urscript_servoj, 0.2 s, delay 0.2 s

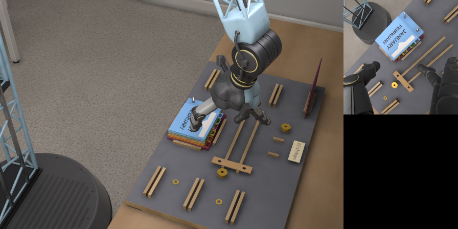R joints 3 73 -6 81 20 45 -57, 711 -37 120, -27 17 -95, 79 60 -12, 99, tips 0 -67 176, 30 120 161, 0 56 178, -30 122 159. Torso joints 852. Camera 867 -978 1002, -21 71 -67, 96 28 -1
servoj([0.0473, 1.2760, -0.0998, 1.4123, 0.3429, 0.7832, -1.0024])
rq_move(89)
set_thumb([0.000, -0.067, 0.176])
set_index([0.030, 0.120, 0.161])
set_middle([0.000, 0.056, 0.178])
set_ring([-0.030, 0.122, 0.159])
set_torso([0.852])

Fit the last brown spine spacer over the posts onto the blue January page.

servoj([0.0153, 1.2595, -0.1675, 1.4549, 0.4539, 0.6539, -0.8232])
rq_move(101)
set_thumb([0.000, -0.063, 0.176])
set_index([0.030, 0.124, 0.158])
set_middle([0.000, 0.050, 0.178])
set_ring([-0.030, 0.124, 0.158])
